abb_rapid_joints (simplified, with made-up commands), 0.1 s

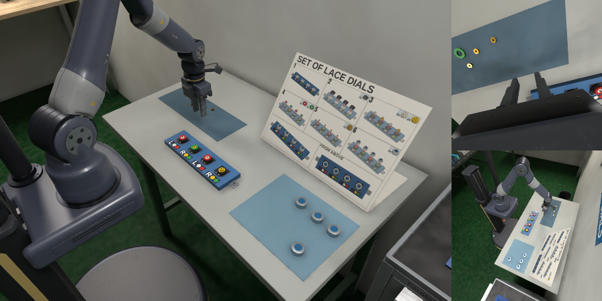R joints -16 47 89 0 45 15, 504 125 69, 0 0 -100, 1 -100 0, 35. Torso joints 525. Base. Camera -6 -703 710, 45 61 -65, 77 -63 -6
MoveAbsJ [-15.7,46.6,88.6,-0.2,44.6,15.1], v10, fine, tool0;
g_MoveTo 34.7;
Set_torso [525.4];
Set_base [0.0,0.0,0.0];

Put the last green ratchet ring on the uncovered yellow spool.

MoveAbsJ [-19.6,50.6,80.1,0.1,49.0,18.7], v400, fine, tool0;
Set_base [0.2,0.2,0.0];
